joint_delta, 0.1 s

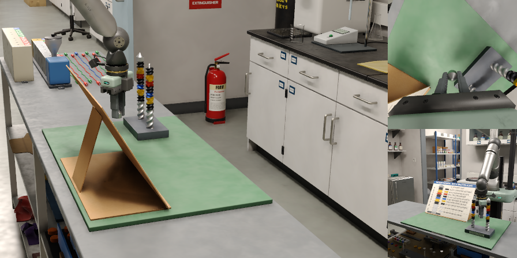R joints -22 44 -13 102 16 36 47, 556 108 93, 0 0 -100, 74 67 1, 22. Torso joints 588. Base. Camera 97 -1693 661, 35 88 -32, 93 -36 1

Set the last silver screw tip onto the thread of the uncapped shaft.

R531455542490429547340478 B500500500
